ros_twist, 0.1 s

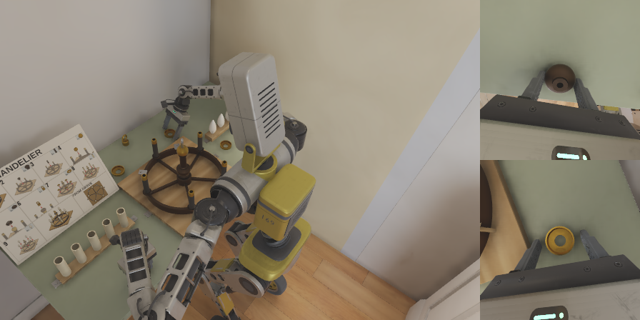R 621 -169 18, 9 47 -88, 98 -17 1, 76. L 209 375 18, 0 0 -100, -9 -100 0, 57. Base. Camera -284 627 1147, 36 -57 -74, -79 -61 8

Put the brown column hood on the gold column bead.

right_twist: {linear: {x: 0.000, y: 0.000, z: 0.000}, angular: {x: 0.00, y: 0.00, z: 0.00}}
right_gripper: {position: 0.076}
left_twist: {linear: {x: 0.079, y: -0.030, z: 0.152}, angular: {x: 0.00, y: 0.00, z: -0.13}}
left_gripper: {position: 0.047}
cmd_vel: {linear: {x: 0.000, y: 0.000}, angular: {z: 0.00}}
